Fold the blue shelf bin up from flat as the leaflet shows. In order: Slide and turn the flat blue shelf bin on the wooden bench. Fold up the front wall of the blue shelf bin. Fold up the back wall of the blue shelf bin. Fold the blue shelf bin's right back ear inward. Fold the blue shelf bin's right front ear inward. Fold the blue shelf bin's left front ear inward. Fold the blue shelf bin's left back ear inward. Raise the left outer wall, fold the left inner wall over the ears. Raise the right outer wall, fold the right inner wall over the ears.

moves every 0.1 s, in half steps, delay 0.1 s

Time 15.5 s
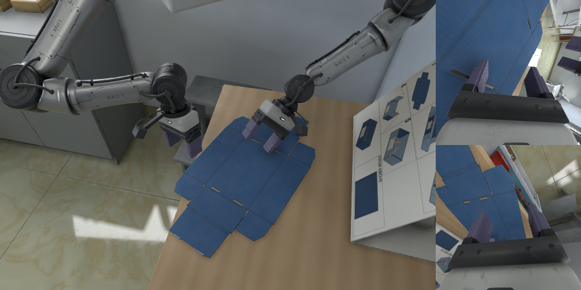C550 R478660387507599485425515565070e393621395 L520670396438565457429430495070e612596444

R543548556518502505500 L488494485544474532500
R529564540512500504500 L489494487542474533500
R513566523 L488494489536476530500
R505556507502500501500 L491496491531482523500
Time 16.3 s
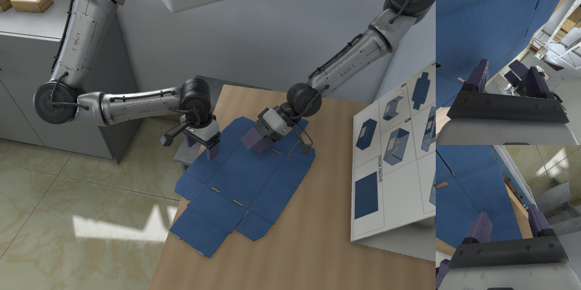C550 R485676397503600494425506566070e402631399 L517668392428560466459423452070e609593440

R502502496 L501502498
R509514482500494500500 L508512493500494500500
R516526470501490498500 L513526489500490500500
R514524478501492498500 L511534492500492500500
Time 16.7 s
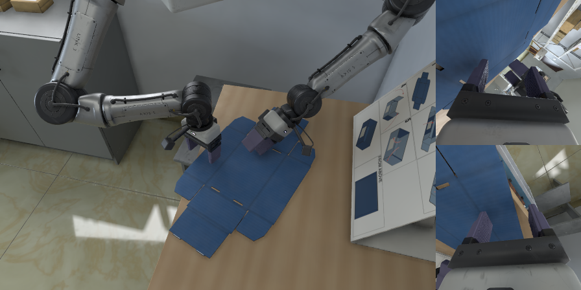C550 R486678394503600494423506564070e402631399 L518670391429560464460423450070e609594440

R507516490 L505530496
R505508494 L501524498
R508502493
R512502490
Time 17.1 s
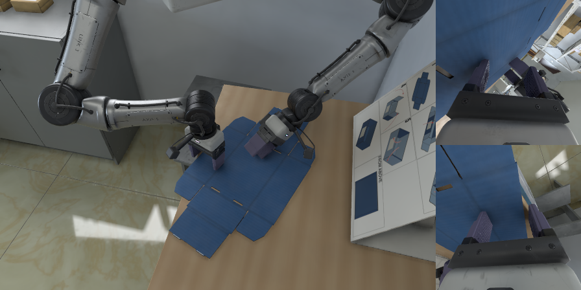C550 R488681392504600495422506562070e405632398 L519672390429560463461423450068e609598442

R513500489501500498500
R511498492509498487500
R509492496515492476500
R510488498506484471500
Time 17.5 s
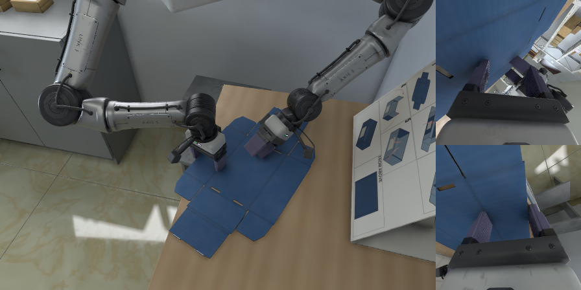C550 R489681391509600501421506561071e405632397 L519672390430560463461423449068e609598442

R509486500492480471500
R506484501484486469500
R504482500479494467500
R503478499478498464500
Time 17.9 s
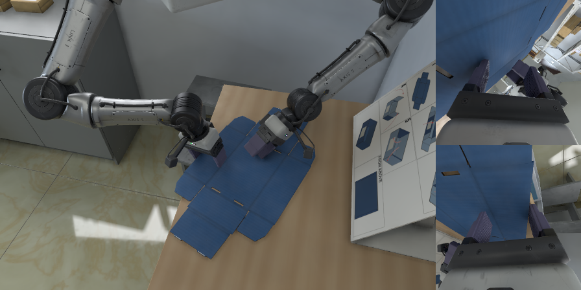C550 R490679392528596498418525551071e397628399 L519672390430560463461423449068e609598442

R503474499481500468500
R506474496487502477500
R510474494492504489500
R515470492
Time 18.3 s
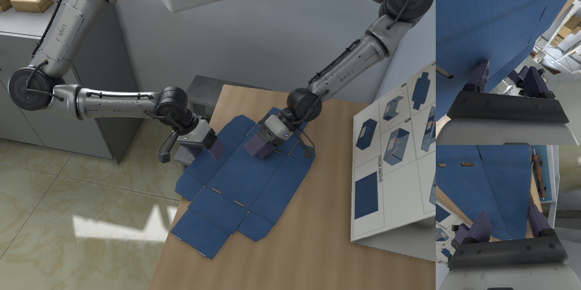C550 R490674391545588488425545548071e388625404 L519672390430560462461423449068e609598442

R519464489496502498500
R529460483497502501500
R538460479499502506500
R547464470501502507500
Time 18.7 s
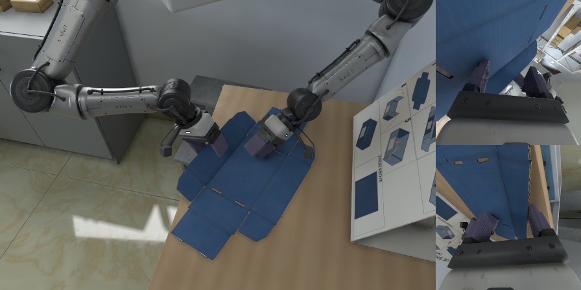C550 R494666389542590485424543549071e393625400 L519672390430560462461423449068e609598442

R552472464501502507500
R556484461501502507500
R556496461500500509500
R552510464499500506500
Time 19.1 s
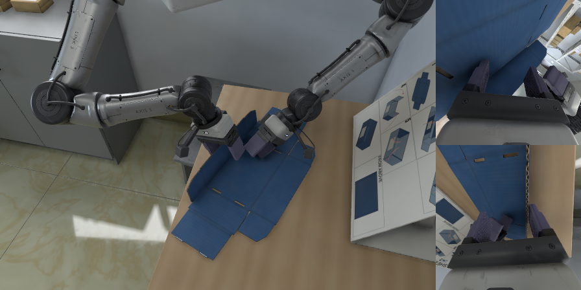C550 R505663381535592486422537550070e408629393 L519672390430560462461423449068e609598442

R546520467497502505500
R535522475
R524520483500500500500
R512512490
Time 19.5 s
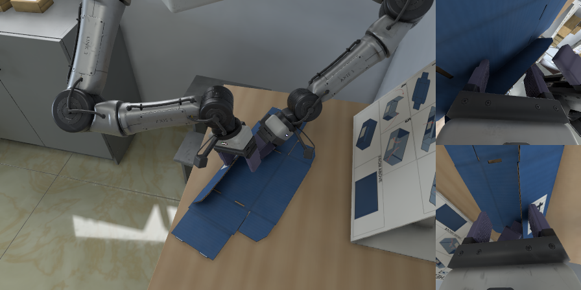C550 R512667376532593485421535550070e416631391 L519672390429560462461423449068e609598442

R501500498500500500500
R490476506504500509500
R487456507509500518500 L500520500498500499500
R516460486511500526500 L498522499496496495500
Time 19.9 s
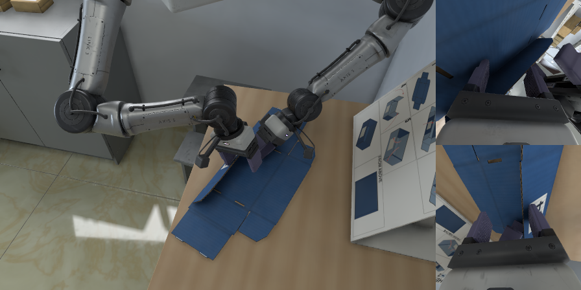C550 R512664377528595488420530551070e418631390 L519672390430560462461423449068e609598442

R549476462513498531500 L498522499493492492500
R572492447513496531500 L496524498492486489500
R576510445512496529500 L496524498489482487500
R566544451510498523500 L496524498489482487500
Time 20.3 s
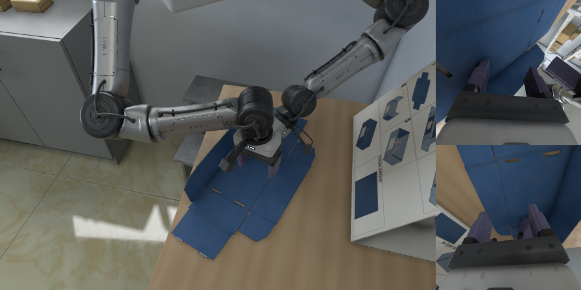C550 R525661366504600498414504552070e443626380 L518673390439564453458423451068e610608449

R553570462507498517500 L496524498489482487500
R536572474502500510500 L498522499489482487500
R523556482499500506500 L499522502489480487500
R509530491 L499520502489480487500
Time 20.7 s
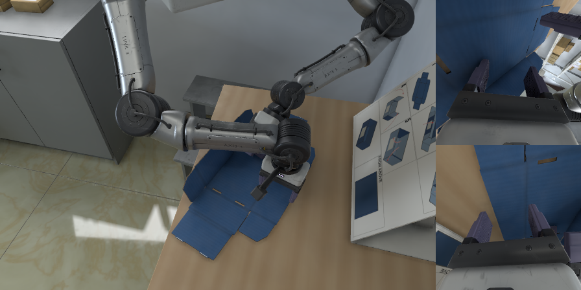C550 R534673360495600502414495551070e456625381 L518673390451565442456424452068e609616454

R501510498500500500500 L499518502489480486500
L498518504488480485500
L500518504487480486500
L500518504487480486500
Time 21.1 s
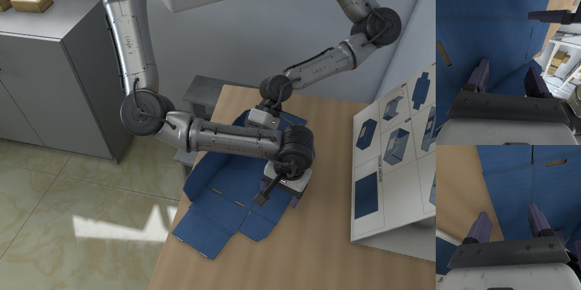C550 R534676359494600502414494551070e459626382 L518673390466564431453425453068e605624459

L498518504487480486500
R499502502 L498518504490484488500
L498520504493488492500
L498520504496492495500
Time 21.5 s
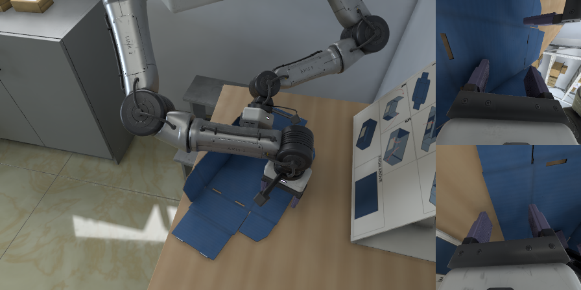C550 R535676359494600502414494551070e459626382 L518672391481561423452426453068e600630461

hold
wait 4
R496502503
hold
hold
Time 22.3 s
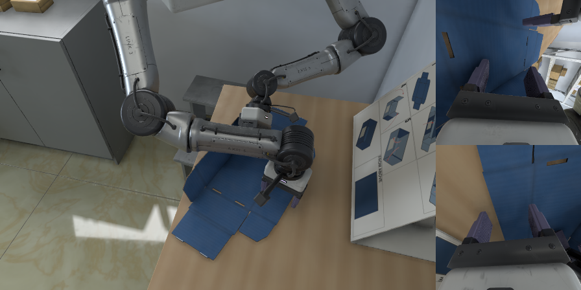C550 R535676359494600502414494551070e459626382 L518672391484560422452426453068e599632462

hold
R501516507500496500500
R502530510500494500500
R499528511
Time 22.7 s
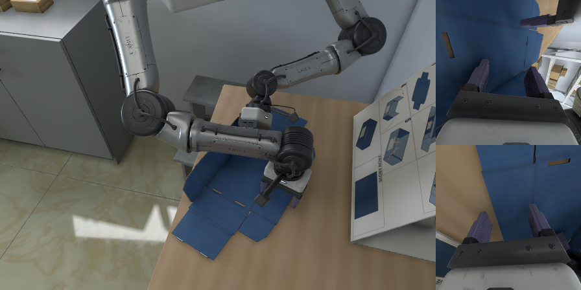C550 R535678360494600501413494549070e459626382 L518672391484560422452426453068e599632462

R495518506500498500500
R490510506
R487504507
R486502511
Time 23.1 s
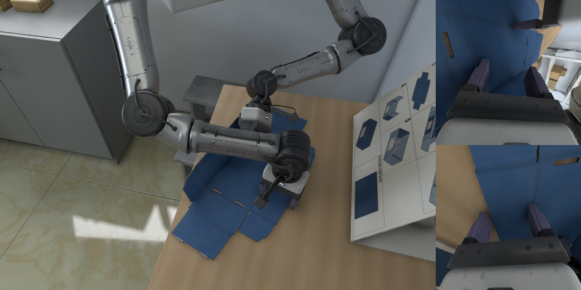C550 R534681361494600501413495548070e458627383 L518672391484560422452426453068e599632462

R486502511502502501500
R487500511515504497500
R489498512530508495500
R493494514530514502500
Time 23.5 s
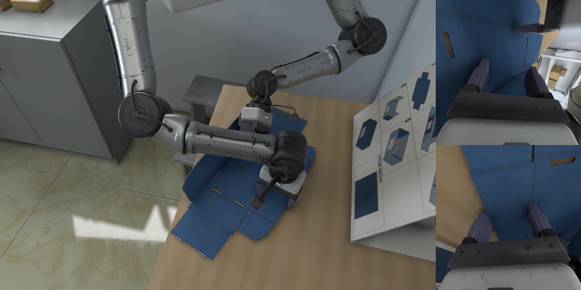C550 R533680362497600508414494551071e456628383 L518672391484561422452426453068e599632462

R495492513526518516500
R498490513523514525500
R498486508523506530500
R498484508525500531500
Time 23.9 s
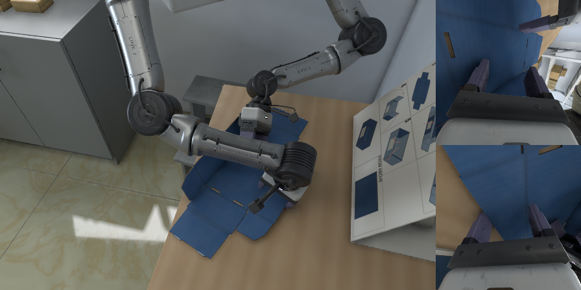C550 R533678362485595528423472557071e465625383 L518672391484561422452426453068e599632462

R496480507523498530500
R495478509516496522500
R490478511510496512500
R486476513504496506500e488486485
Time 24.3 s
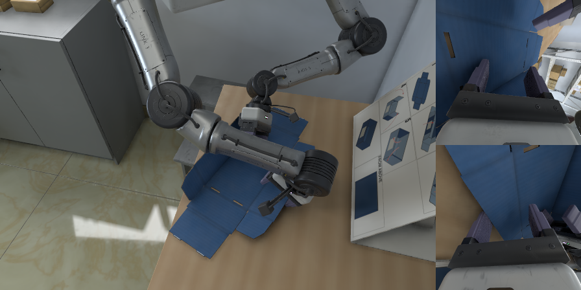C550 R533674362471588537427455552071e474621383 L518672391484561422452426453068e599632462

R482472518e472482476
R475468523497498501500e455486474
R466466527495498497500e441488474
R456470533493498496500e429484472
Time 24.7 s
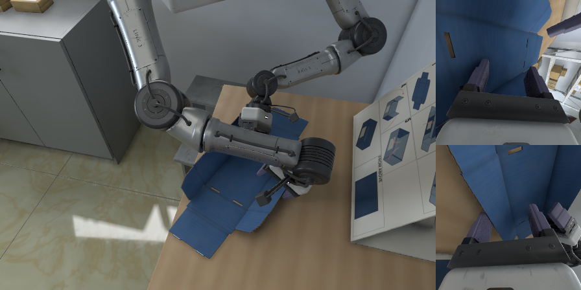C550 R529666365471590533426457552071e465617377 L518672391484561422452426453068e599632462

R447476538493498496500e423478470
R440488541495498497500e424474472
R439500540495498497500e429472477
R441514540494500499500e439478482
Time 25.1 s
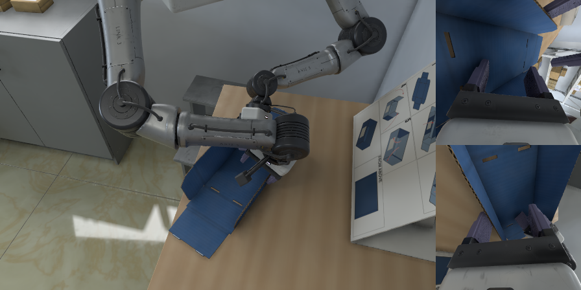C550 R518662373474593527423463553070e449611371 L518672391484560422452426453068e599632462

R449524534496500500500e451494495
R461526527499500502500
R471522521
R483514511
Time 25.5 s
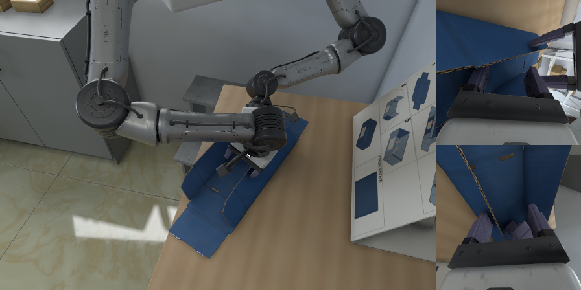C550 R510667378474594524423465554070e441611371 L518672391484560422452426453068e599632462

R494502504500500500500
R508476493494500495500
R521454477487500486500
R531460444485498486500
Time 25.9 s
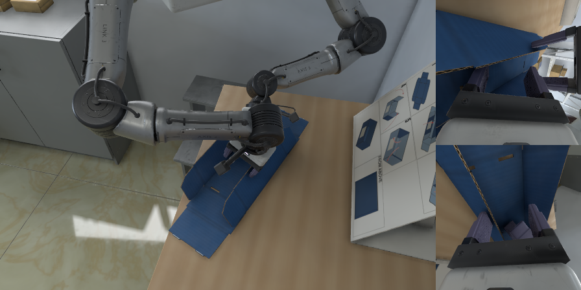C550 R512662376479596519421472555070e440609369 L518672391484560422452426453068e599632462

R535480415488498489500
R536494399491498491500
R535500397495498493500
R534504394494498495500 L496520503501508503500
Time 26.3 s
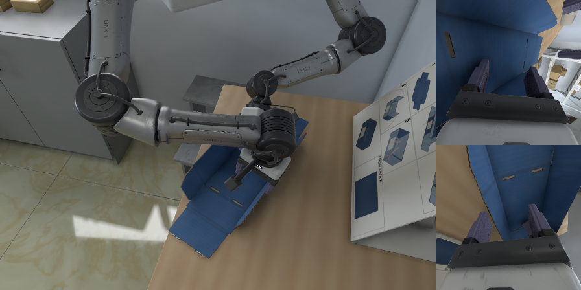C550 R520660355486598513419481555070e447605367 L518672391484560422452426453068e599632462

R534504394492496494500 L495520502501516503500
R534504394492496494500 L494520504503522504500
R532510399492498494500 L492520503502528505500
R523540424494498495500 L492520503502532505500
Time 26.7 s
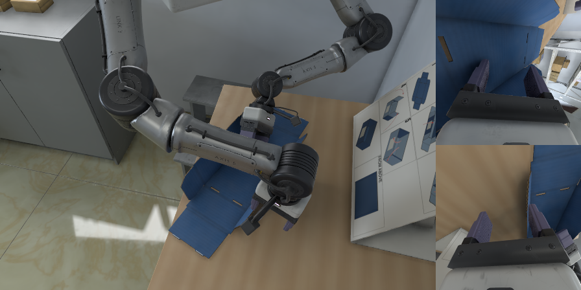C550 R527660335489599509417486554070e457602367 L518672391473561425448426458068e602629461

R507572456495498497500 L491520504502532505500
R479584493 L491520504503530504500
R458574521 L491520504503530504500
R439544536 L491520504501526503500
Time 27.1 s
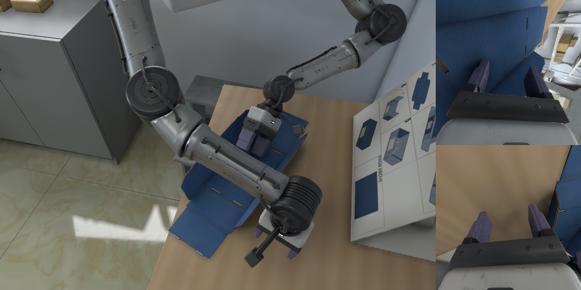C550 R527674328491599506417489554070e468605371 L516672391454561435443424469068e607621457

R435512543 L494520504499522502500
R442496542 L496520503499512502500
R457496543 L496520503
R474498547
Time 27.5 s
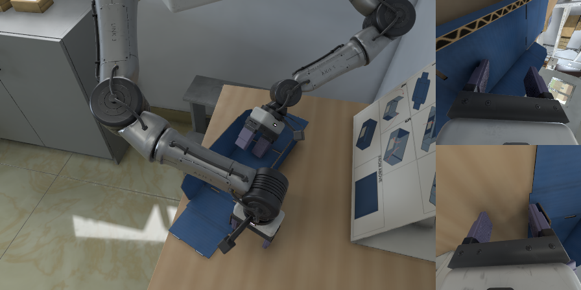C550 R515677336491599505417490554070e450610370 L516672392446560442441423476068e609615453

R487498552
R500498552
R513500549
R524500541
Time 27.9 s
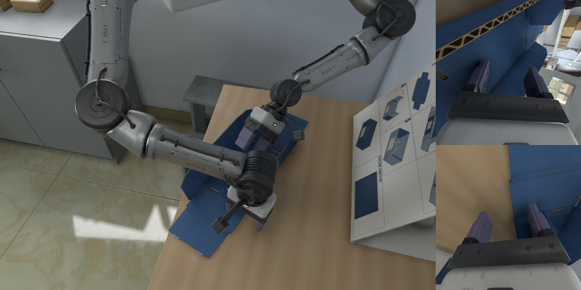C550 R514676347491599505417490554070e442612371 L516672392446560442440423476068e609615453

R526502533e516502499
R515502519
hold
hold
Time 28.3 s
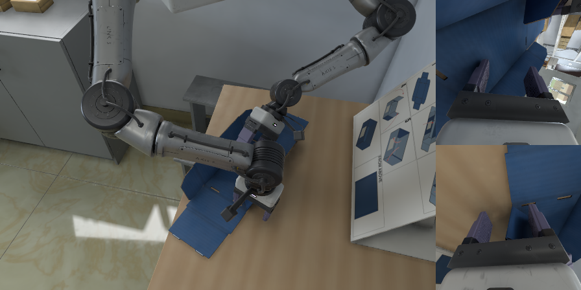C550 R517676352491599505416490554070e444612371 L516672392446560442440423476068e609615453

hold
hold
hold
hold
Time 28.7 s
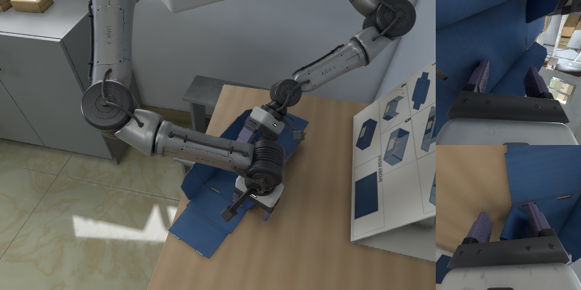C550 R517676352491599506416490554070e444612371 L516672392446560442440423476068e609615453

R500500513500502500460
R500498522500504500460
R498498521500504500460
R497498519
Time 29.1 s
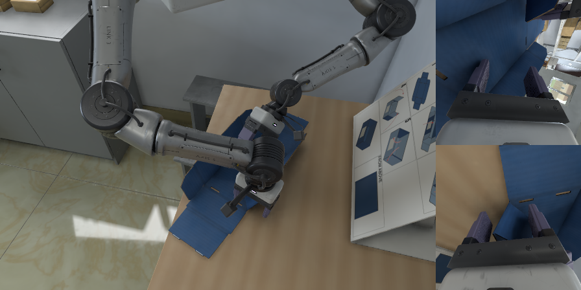C550 R517676354491599506417490555070e444612371 L516672392446560442440423476068e609615453

R499498515500502500500
R500500513500502500460
R499500511500502500460
R497500510502500501490
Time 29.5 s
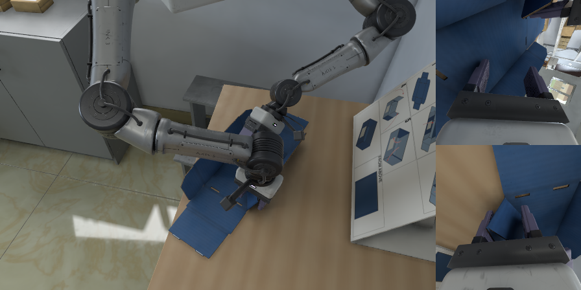C550 R518675357492600505418490557041e443613371 L516672392446560442440423476068e609615453

R497502505502500501490
R498502504500500500490
R499502502500500500490
R499500502500500500490
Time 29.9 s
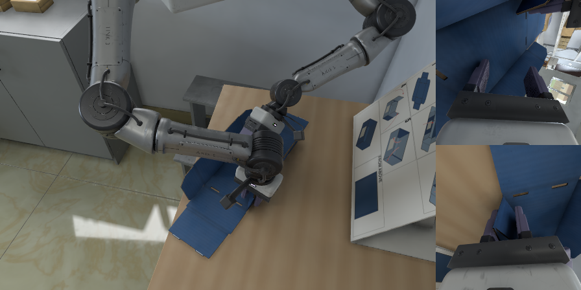C550 R517675358491599506418489557017e443613371 L516672392446560442440423476068e609615453

R497500501500500500492
hold
hold
L497520501500500500500
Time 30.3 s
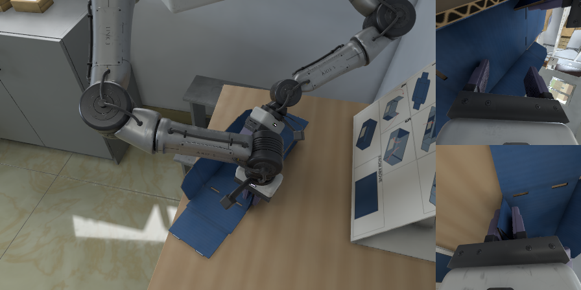C550 R517675358491599506418489557010e443613371 L516672392445560442440423476068e609615453

hold
R496500503500500500540
R496500503500500500540
R498498504500500500540
R498494504500500500540
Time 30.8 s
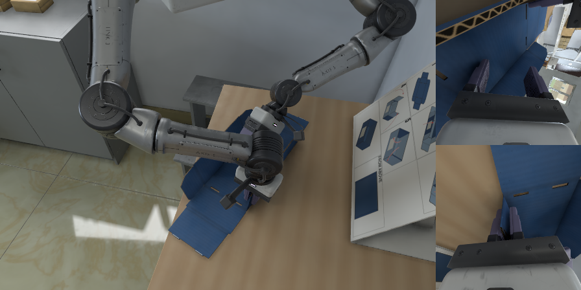C550 R517675358492599506418490557010e443613371 L516672392445561442440423476068e609615453

R499492502500500500540
R497492501500500500540
R499482502500500500538
R499460502
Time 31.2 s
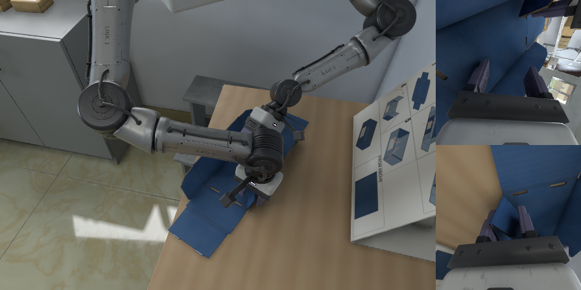C550 R517674358492599506418490557041e442612371 L516672392445561442440423476068e609614453

R494438504
R478424507501500498500
R455434513499500497500
R425468522496500495500
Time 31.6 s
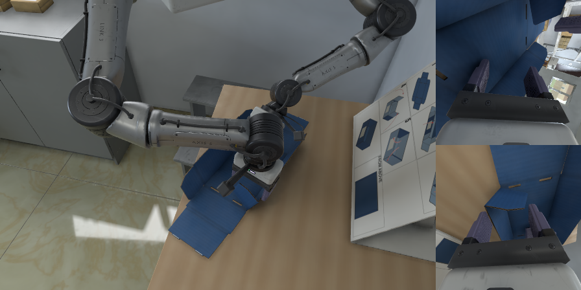C550 R516661358492600505418491557070e439608369 L516672392445561442440423476068e609615453

R403498531495500493500
R394510535496500491500
R395508534495500493500
R398508533496500494500
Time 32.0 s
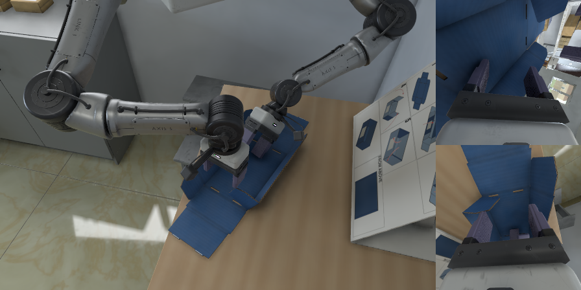C550 R494658364498600501418498557070e411604373 L516672392445561442440424476068e609614453

R398508533496500494500
R396510532495500493500
R396510532495500493500
R398510533496500491500
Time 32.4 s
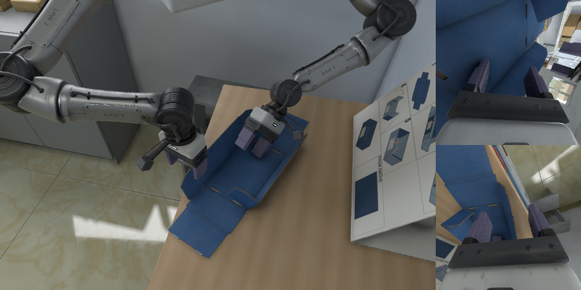C550 R475659370503600497418504557070e393599381 L516672392445561442440424476068e609614453

R411524528496500494500
R444560516497500496500
R487582500499500497500
R524576479e536542483
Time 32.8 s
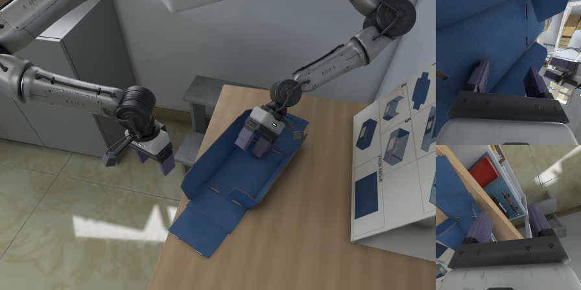C550 R457668375508599494418510557070e378594391 L516672392446561442440424476068e609614453

R547552466
R558522458
R556502461
R552494468
